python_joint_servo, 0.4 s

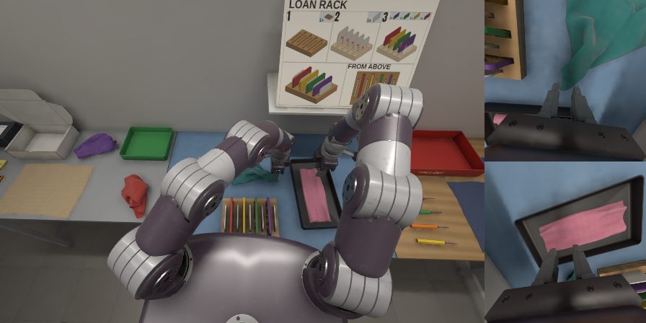R joints 11 47 14 94 0 24 -101, 473 -271 933, 1 0 -100, -100 0 -1, 30. L joints -35 62 25 53 -1 40 -53, 477 -97 877, 1 0 -100, 100 3 1, 26. Torso joints 814. Base. Head 5 57. Camera 13 3 1676, 54 4 -84, 8 -100 0
right.servo_j([0.194, 0.826, 0.245, 1.646, -0.003, 0.411, -1.758])
right.gripper.move(0.030)
left.servo_j([-0.604, 1.078, 0.438, 0.924, -0.010, 0.693, -0.930])
left.gripper.move(0.026)
torso.move(0.814)
base.move(0.000, 0.000, 0.000)
head.move(0.080, 0.998)

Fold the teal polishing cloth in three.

right.servo_j([0.156, 0.827, 0.253, 1.651, -0.005, 0.398, -1.718])
left.servo_j([-0.505, 0.906, 0.495, 1.065, -0.009, 0.669, -1.029])
head.move(0.081, 0.998)
